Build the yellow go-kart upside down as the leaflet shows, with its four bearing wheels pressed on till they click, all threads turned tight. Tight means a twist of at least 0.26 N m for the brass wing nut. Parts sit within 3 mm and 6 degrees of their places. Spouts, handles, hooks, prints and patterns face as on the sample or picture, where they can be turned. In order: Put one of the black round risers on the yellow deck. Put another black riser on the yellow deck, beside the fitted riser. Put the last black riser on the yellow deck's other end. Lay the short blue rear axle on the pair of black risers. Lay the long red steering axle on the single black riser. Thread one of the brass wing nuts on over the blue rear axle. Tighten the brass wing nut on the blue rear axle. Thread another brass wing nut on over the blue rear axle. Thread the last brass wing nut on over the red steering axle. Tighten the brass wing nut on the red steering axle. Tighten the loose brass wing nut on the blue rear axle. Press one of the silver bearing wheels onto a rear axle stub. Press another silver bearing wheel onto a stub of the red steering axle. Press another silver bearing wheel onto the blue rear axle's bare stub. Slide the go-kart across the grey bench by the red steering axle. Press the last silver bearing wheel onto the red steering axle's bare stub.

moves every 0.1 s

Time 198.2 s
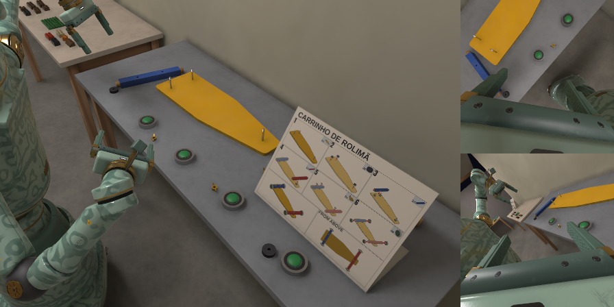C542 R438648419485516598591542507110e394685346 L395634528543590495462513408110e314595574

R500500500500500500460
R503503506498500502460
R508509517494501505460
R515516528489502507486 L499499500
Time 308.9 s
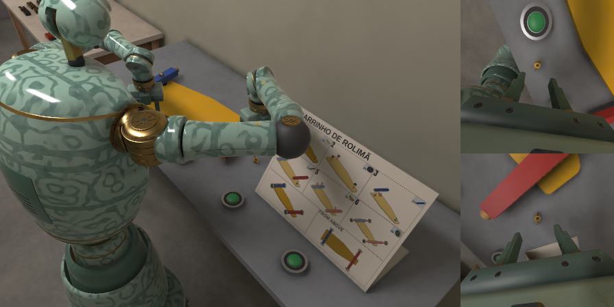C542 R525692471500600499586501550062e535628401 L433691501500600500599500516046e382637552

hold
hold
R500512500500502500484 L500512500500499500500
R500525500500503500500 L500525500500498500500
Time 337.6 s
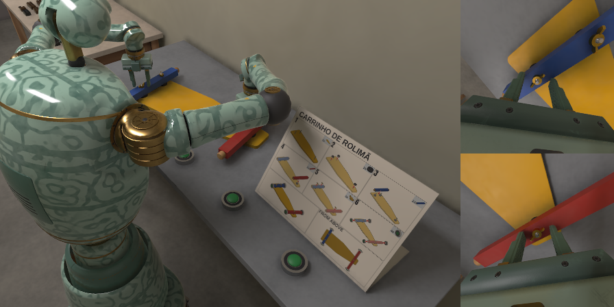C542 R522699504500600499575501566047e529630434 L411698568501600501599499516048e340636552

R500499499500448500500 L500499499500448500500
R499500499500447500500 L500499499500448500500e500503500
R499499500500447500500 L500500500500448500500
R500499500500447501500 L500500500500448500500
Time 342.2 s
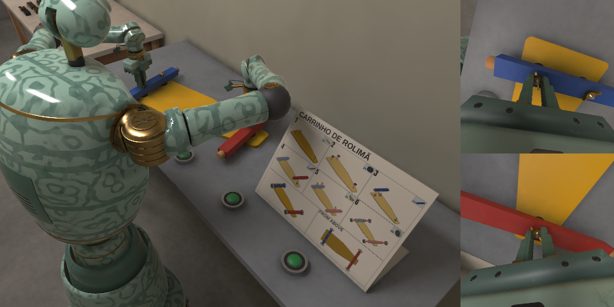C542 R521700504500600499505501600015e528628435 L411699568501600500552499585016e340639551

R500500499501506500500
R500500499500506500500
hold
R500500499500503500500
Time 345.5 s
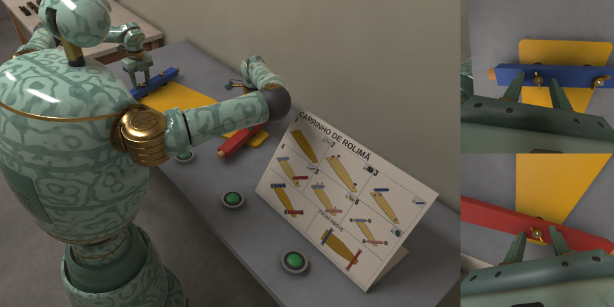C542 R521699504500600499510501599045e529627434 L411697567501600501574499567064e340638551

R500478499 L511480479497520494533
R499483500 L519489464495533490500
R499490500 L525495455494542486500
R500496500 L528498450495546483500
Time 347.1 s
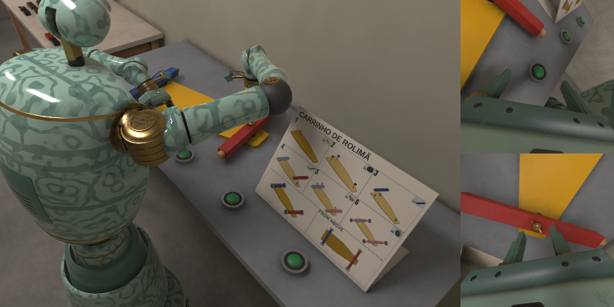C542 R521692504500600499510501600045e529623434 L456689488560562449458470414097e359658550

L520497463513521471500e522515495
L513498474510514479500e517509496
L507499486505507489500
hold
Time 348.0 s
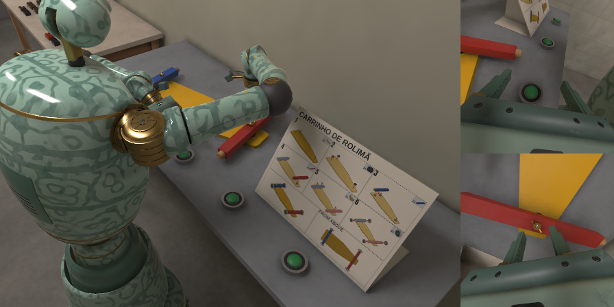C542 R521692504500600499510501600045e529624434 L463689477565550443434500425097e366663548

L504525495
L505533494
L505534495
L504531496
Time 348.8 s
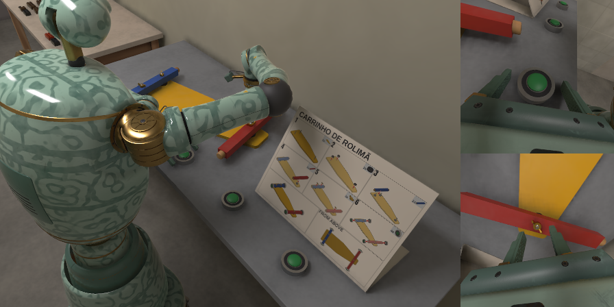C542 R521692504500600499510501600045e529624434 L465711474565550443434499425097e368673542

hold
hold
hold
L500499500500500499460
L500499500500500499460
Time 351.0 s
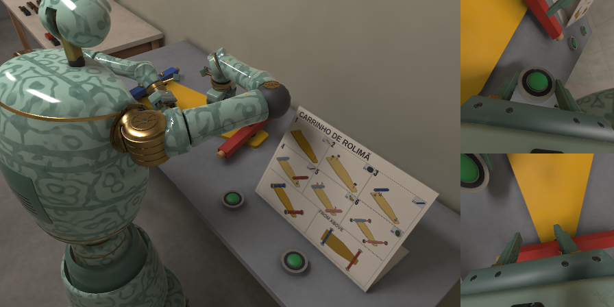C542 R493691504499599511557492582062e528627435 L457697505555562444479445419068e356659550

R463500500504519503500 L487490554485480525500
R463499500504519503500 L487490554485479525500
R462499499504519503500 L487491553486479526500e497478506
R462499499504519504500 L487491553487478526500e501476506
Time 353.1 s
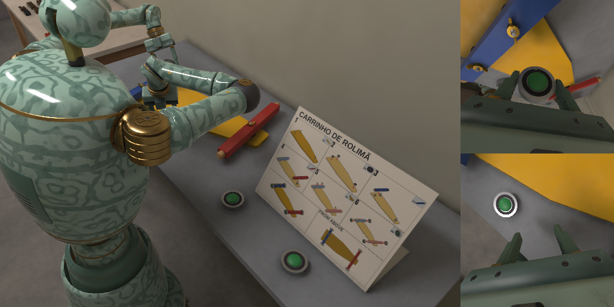C542 R445690505498596529600500510062e512639458 L439684577532583454595469509068e368633554

B499510492
B498516488
B498521485
B497526481
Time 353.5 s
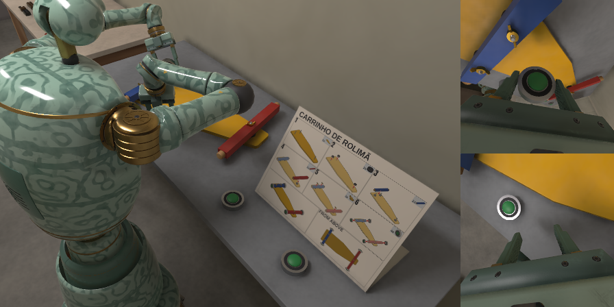C542 R442690507499596529600500506062e507639458 L438684579530583452595469505068e366633559

B497530477
B496535473
B496540470
B496543467
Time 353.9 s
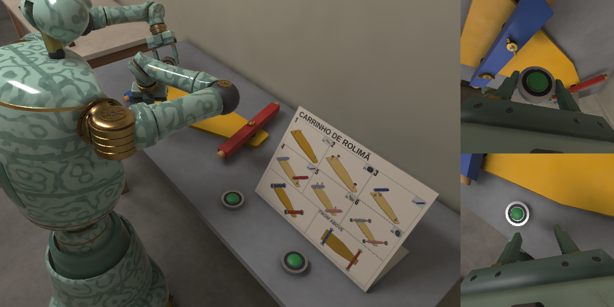C542 R435690511501596529600500498062e497639457 L438684584526583450595469497068e365633568

B496547465
B496550462
B495552460
B495554459
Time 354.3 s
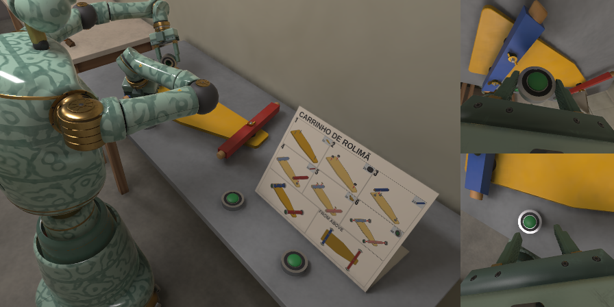C542 R427690518505596529599500486062e483639457 L438684590520583447594469486068e364633583

B495556458
B495558456
B495559455
B495559456
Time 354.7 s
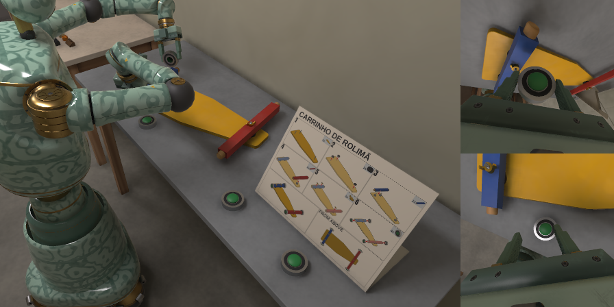C542 R419690527508596528596499473062e466639459 L439684597513583445591469474068e365633600

B495558456
B495557457
B496556458
B496554459
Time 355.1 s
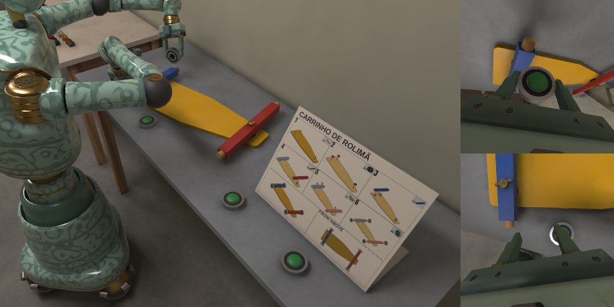C542 R412690537512596527592499461062e450639464 L441684604506583444587469463068e367633616

B495552460
B495549463
B496546466
B496542468
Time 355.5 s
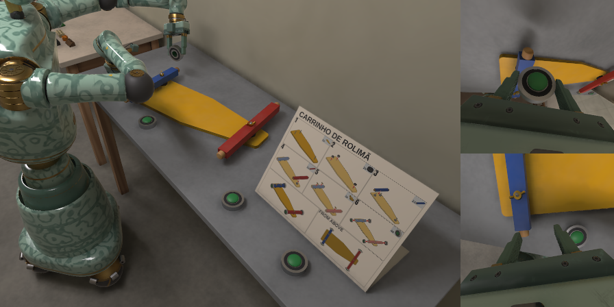C542 R407690546515596525587499451062e436639469 L444684609499583444583469453068e372633630

L500499500 B496538471
B497534474
B497529478
B497524481
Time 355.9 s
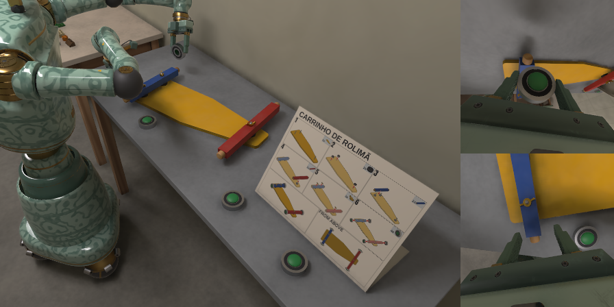C542 R404690553517596524583499445062e427639474 L446684613495583444579469447068e376633639

B498519485
B499514489
B499509494
hold
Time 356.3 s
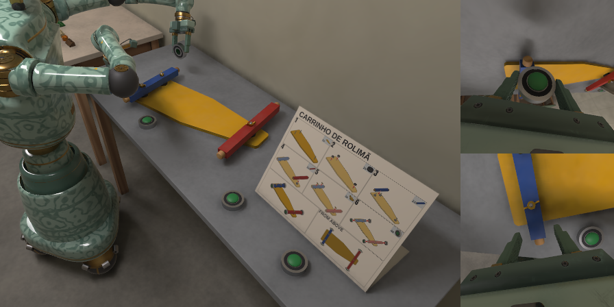C542 R404690555517596523582499442062e424639476 L447684614493583444577469445068e378633643

hold
hold
hold
hold
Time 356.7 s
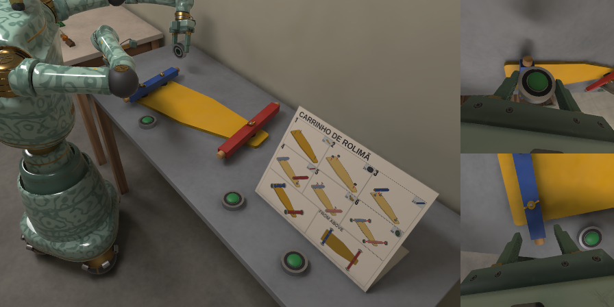C542 R404690555517596523582499442062e423639476 L447684614494583444577469445068e378633643

hold
hold
R499512500 L499510499
R498525501500501500500 L498522499
R498534501500502500500 L497530499500501500500
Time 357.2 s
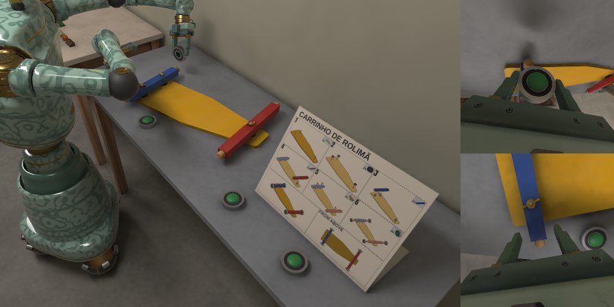C542 R403696555517596523581499442062e423643477 L446689614493583444577469445068e378636643

R498535501 L497531499
R499530501500501500500 L497527499
R500524502e497511501 L498520499
R501519502e499505501 L498514499
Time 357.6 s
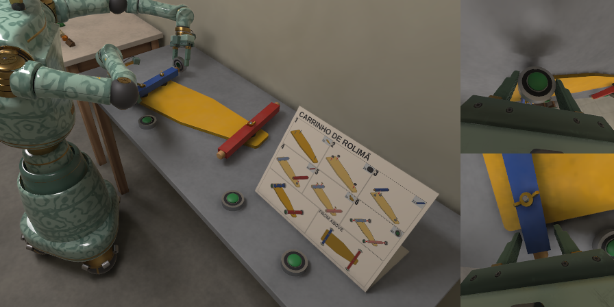C542 R403709556518596523580499441062e421650477 L446701613493583444577469444068e378642642

R500514501e500502501 L498511499
R499507500 L499507499
hold
hold
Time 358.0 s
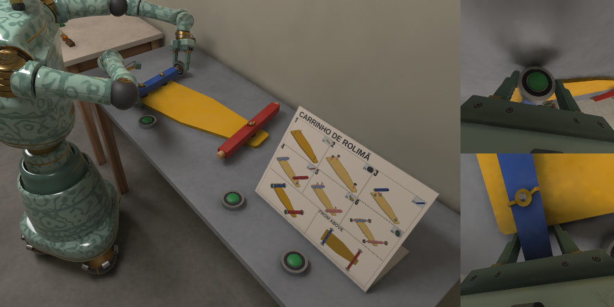C542 R403713556518596523580499441062e421651478 L445705613493583444577469444068e378644642

L499498500
hold
hold
R500499500500500500460
R500499500500500500460
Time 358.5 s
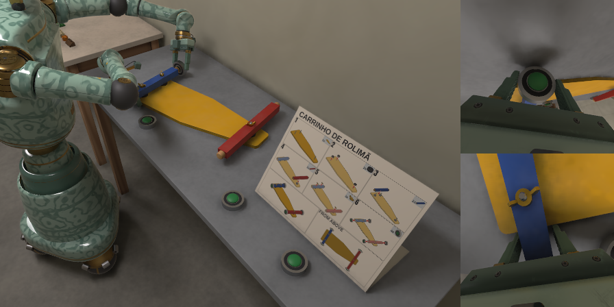C542 R403713556518596523580499441041e421651478 L445705613493583444577469444068e378644642

R500499500500500500460
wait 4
L499498499
L498498497
L496499496
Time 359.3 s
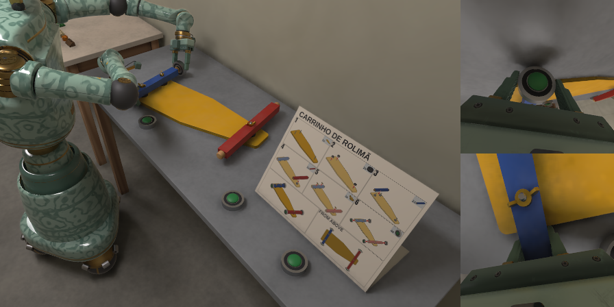C542 R403713556518596523580499441037e421651478 L445705612493583444577469444068e378643642

L496499495
L496498495
L496498495
R499499499 L496499495
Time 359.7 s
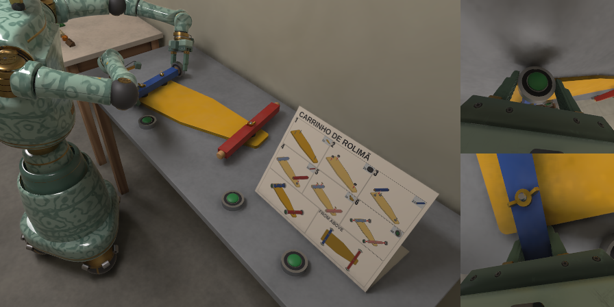C542 R403713556518596523580499441037e421651478 L443705610493583444577469444068e376644644

L496498495
L497498497
hold
hold
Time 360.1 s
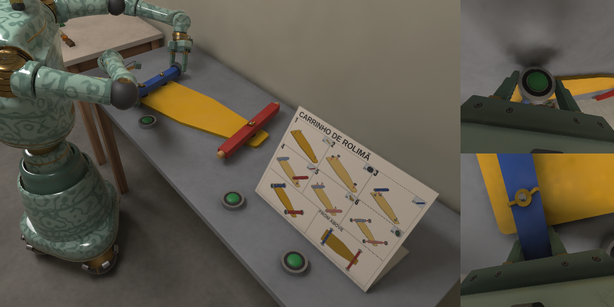C542 R403713556518596523580499441037e421651478 L443705609493583444577469444068e375644644

R500499501 L498499497
R501500502 L496499495
R502500503 L495499494499501501500
R503500504 L495500493
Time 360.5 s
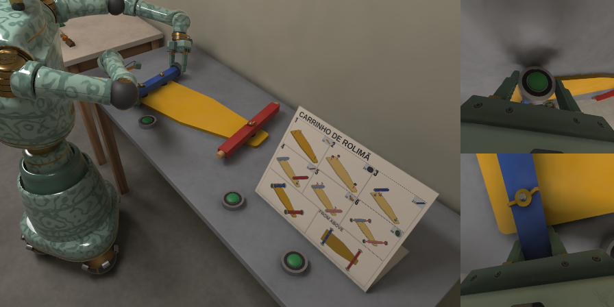C542 R403713556518596523581499441037e421651478 L442705609493583444577469445068e375644645

R504500505 L495500492
R505501506 L494500490498501501500
hold
hold
hold
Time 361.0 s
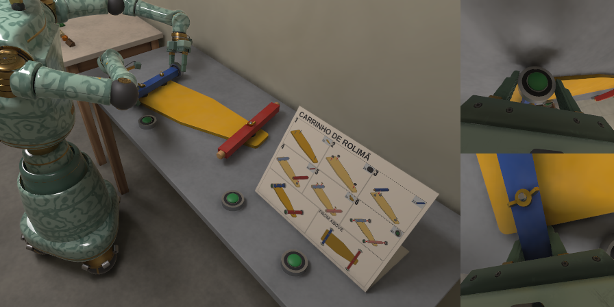C542 R403713556518596523581499441037e421651478 L442705609494583445577468445068e375644645

R506501507 L493501489
R506501508 L493501488
R507501509500500501500 L492501488497502503500
L492501487
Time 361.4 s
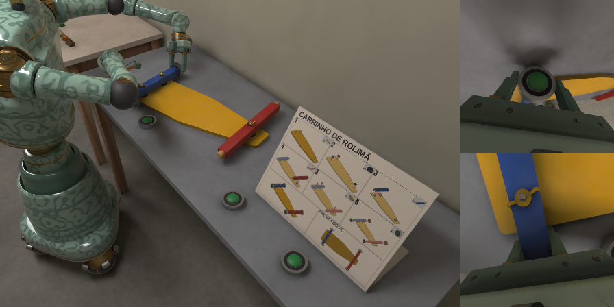C542 R403713557517596523580500441037e421651478 L442705609495583445577468445068e374644645

R507501509
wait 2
R505501506 L494500489
R504500504500500500500 L495500492498501502500
R502500502 L497499494
R501499500 L498499497499501501500
R500499499 L499498498
R499499498501500500500 L500498500
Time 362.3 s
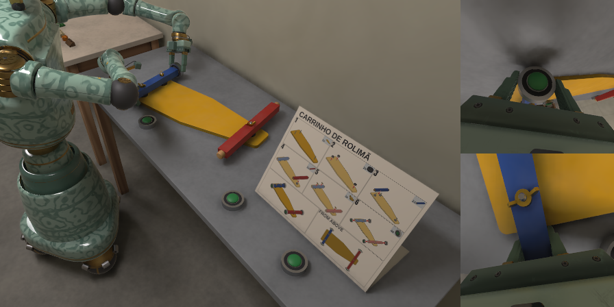C542 R403713556517596523581500441037e421651478 L442705609494583445577468445068e375644645

hold
hold
hold
L499498500500500500500
hold
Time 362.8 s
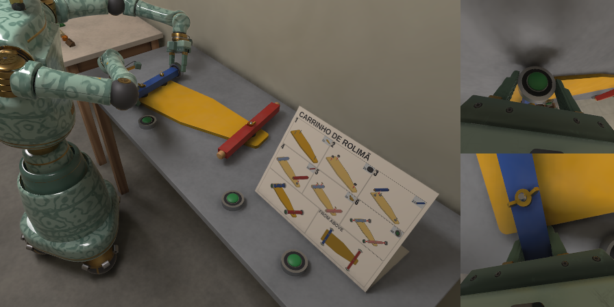C542 R403713556517596523581500441037e421651478 L442705609494583444577468445068e375644645

hold
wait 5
R499499500501500500525 L500499500500500500529
hold
hold
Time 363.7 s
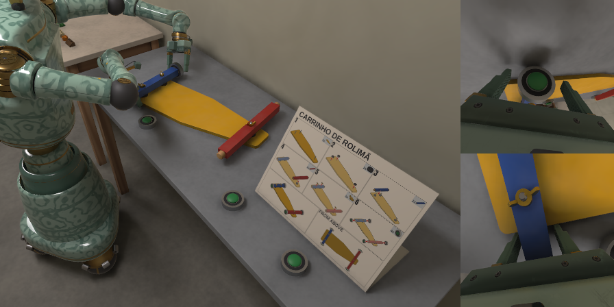C542 R403713556517596523581500441062e421651477 L442705609494583444577468445097e375644645

R500500500
hold
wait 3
R499488499500500500534 L498490503
R499476499 L496481505
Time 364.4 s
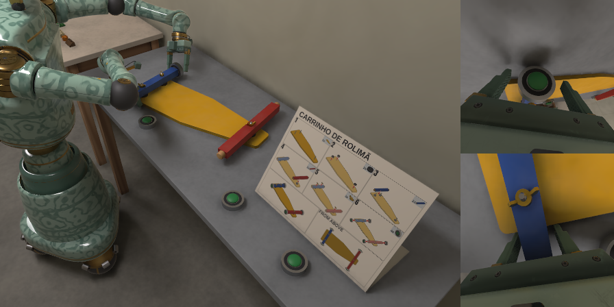C542 R403711556517596524581500441068e422650477 L442703609494583444577468445097e375643645

R501470498 L495476505
R504469496500501499500 L496475505
R517470488502502498500 L497471503
R529473480504503497500 L498469502
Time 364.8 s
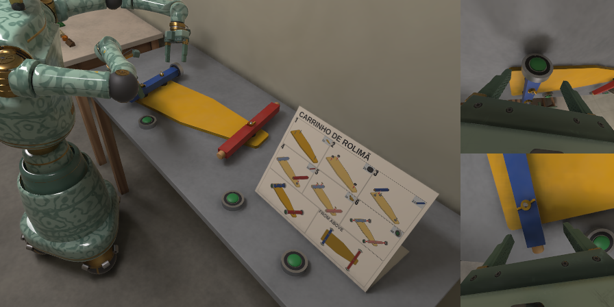C542 R407698554519595525580500440096e423642474 L440693611494583444577468445097e372638648

R537480473504505496500 L499473500
R541487471505505495500 L499480500
R543490470505505495500 L499490500
R543491470505505495500
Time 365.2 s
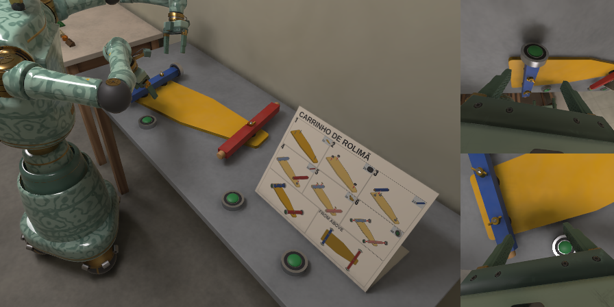C542 R424692542527592530575499434096e422639454 L440684612494583444577468445097e371634649

R544492470505505495500
R544494469505505495500
R543495469505505495500
R543495469505506495500
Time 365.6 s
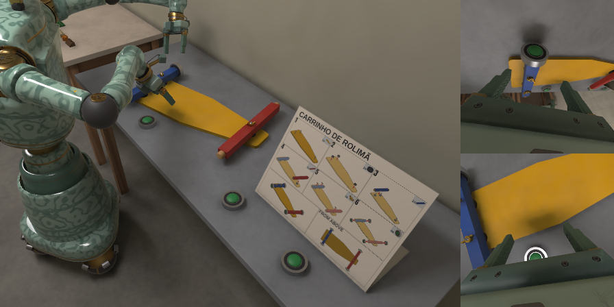C542 R443689528535587534570500429096e417640438 L440684612494583444577468445097e372634649

R543496469504506495500
R544497469504506494500
R544498469505505494500
R543499469505505494500
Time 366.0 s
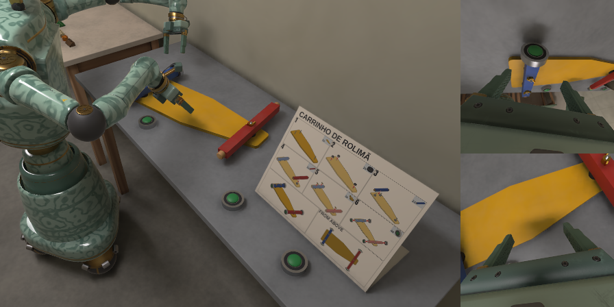C542 R462688515545582537564499423096e411642428 L440684612494583444577468445097e372634649

R543501469504506494500
R543502469504506494500 L500499500
R541502470504506494500
R538502472504505494500
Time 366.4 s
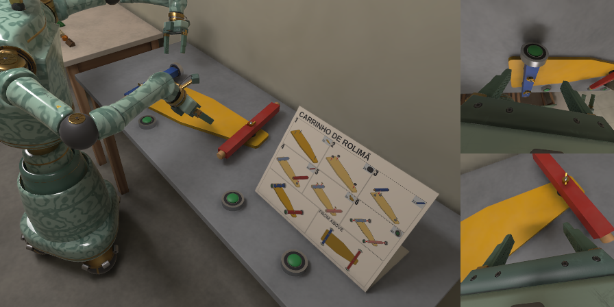C542 R481689501554575537557499418096e407644423 L440684612494583444577468445097e372634649

R530502478503504496500e498502498
R521501486502503497500
R510501493501502498500
hold
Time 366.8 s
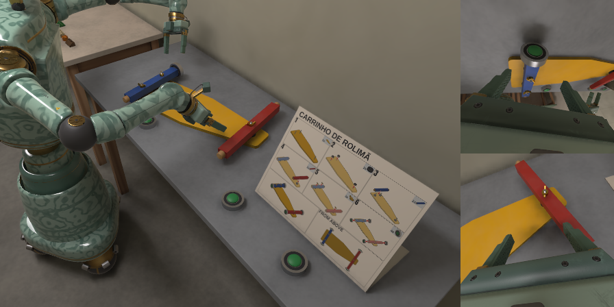C542 R491690494559572537554500416096e407645423 L440684612494583444577468445097e372634649

R500499500
hold
hold
B501499499
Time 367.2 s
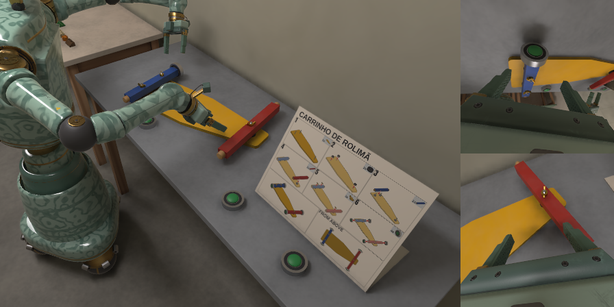C542 R491690494560571537553499415096e407645423 L440684612494583444577468445097e372634649

B503496498
B505493497
B507490496
B508487495
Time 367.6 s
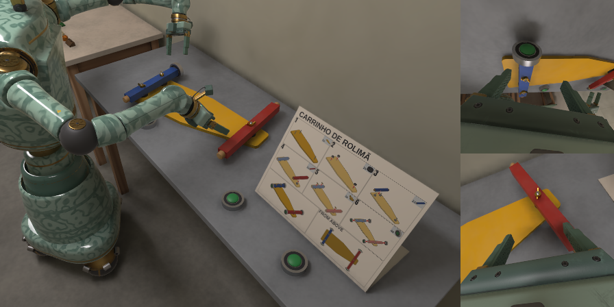C542 R493690490560571536552499415096e409645420 L444684607493583444576468444097e375634646

B510485494
B512483493
B514480492
B515477491
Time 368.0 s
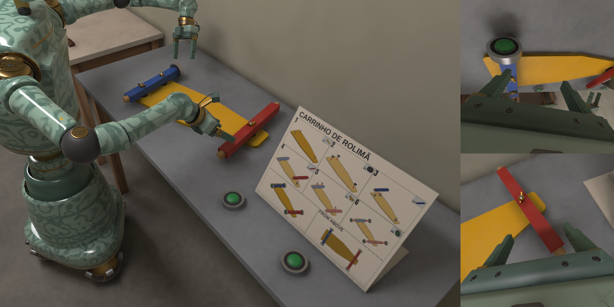C542 R499690479561571535551499414096e413645412 L453684598492583444575468442097e384634638

B517475490
B518474489
B519472489
B520470488
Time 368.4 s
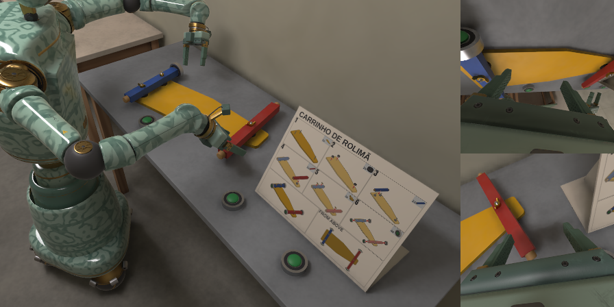C542 R508690463562571533548499412096e419645399 L465684583490583444573468440097e397634626

B521469487
B521468487
B522467487
B522467486
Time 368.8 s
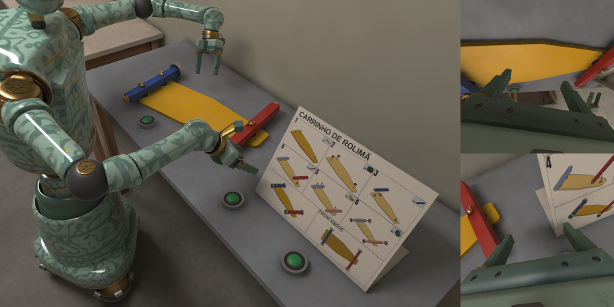C542 R516690446563571531545499411096e426645383 L477684567488583445571468437097e413634611

B523467486
B523466486
B522466487
B522467487
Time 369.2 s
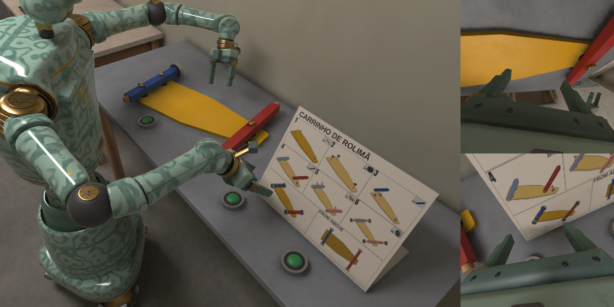C542 R526690422564571528541499409096e432645366 L493684545486583446568469434097e429634594

B522468487
B521469487
B520470488
B519471488
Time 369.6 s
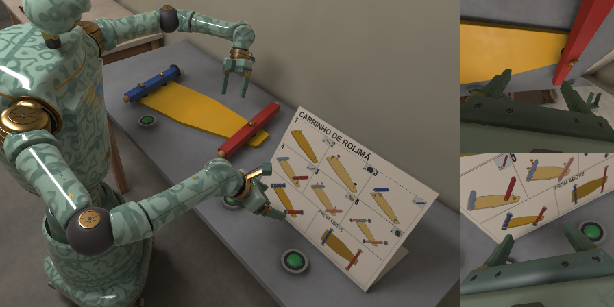C542 R533690403565571526537499407096e437645350 L505684527483583446566468431097e443634578

B518473489
B517475490
B516477490
B514479491
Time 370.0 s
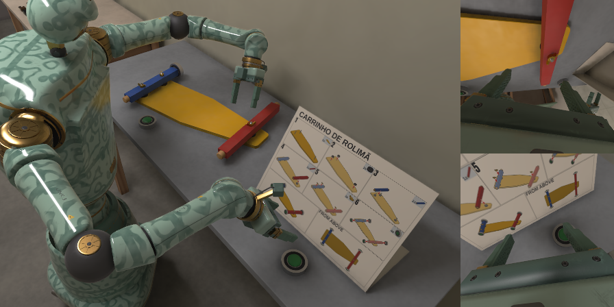C542 R539690387566571523534499406096e441645336 L514684512482583447563468429097e454634565

B513481492
B511484494
B509487495
B507489496
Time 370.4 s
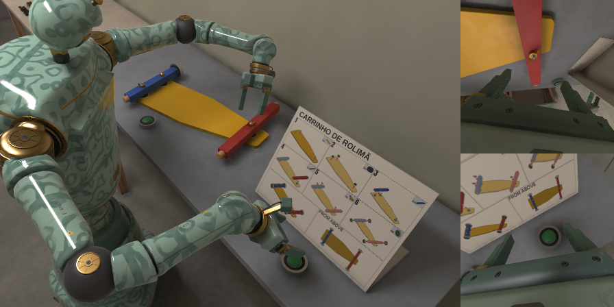C542 R542690377566571522532499405096e444645328 L520684503481583447562468428097e461634556

B505492496
B503495498
hold
hold
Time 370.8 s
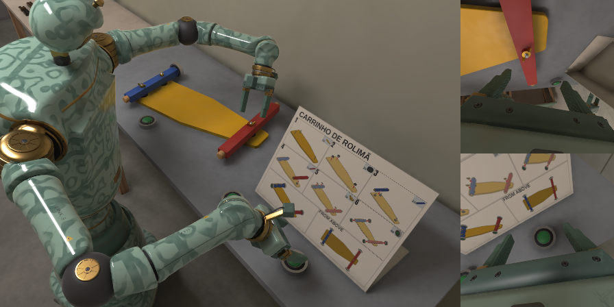C542 R542690374567571522532499405096e444645325 L521684500481583447562468428097e463634552

hold
hold
hold
R503512500
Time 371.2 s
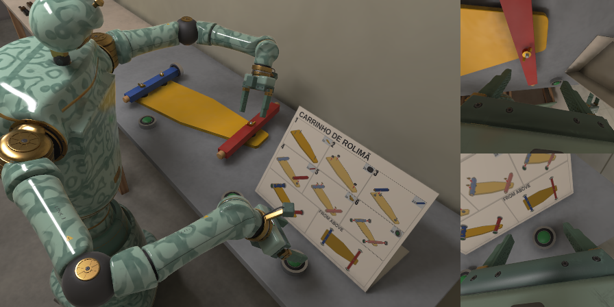C542 R542690374567571522532499405096e444645325 L521684500481583447562468428097e463634553

R506524499
R508533498
R509534498
R506531499500501500500
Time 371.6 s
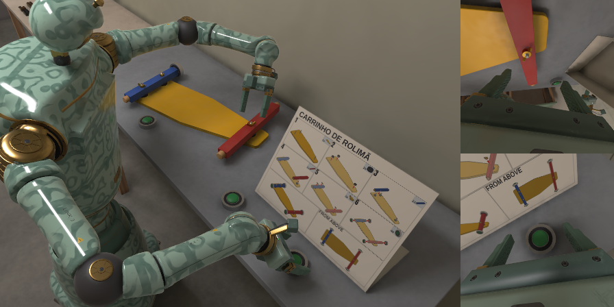C542 R546705374566572522532499405096e446651328 L521684500481583447562468428097e463634553

R502525499
R500519500
R499514500
R499507500
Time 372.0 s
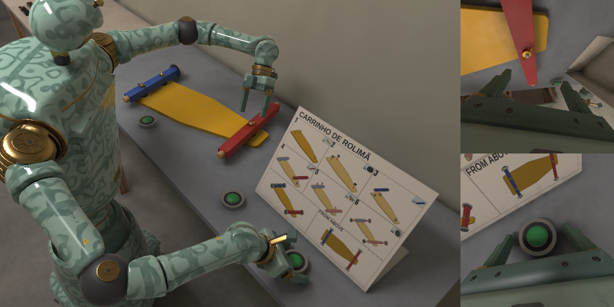C542 R546713374566572521531499405096e447656331 L521684500481583447562468428097e463634553

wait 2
R500499500500500500460
R500499500500500500460
R499499500500500500460
R499499500
